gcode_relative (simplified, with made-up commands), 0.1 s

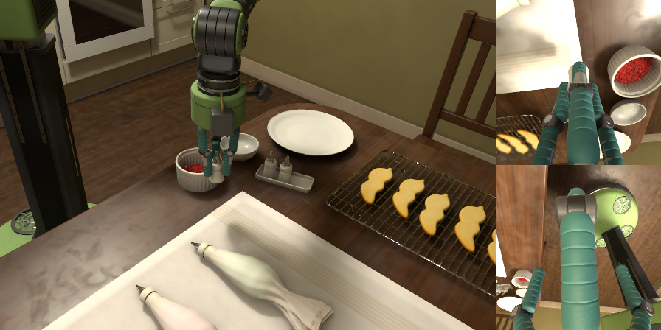R 476 2 295, 0 0 -100, 0 -100 0, 102. L 378 477 109, 0 0 -100, -43 -90 0, 22. Camera 975 458 551, -80 10 -59, 8 100 6

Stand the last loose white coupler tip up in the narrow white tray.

T2 G91 G1 X-10.9 Y21.8 Z-0.2 A0.0 B0.0 C0.0 S18.8
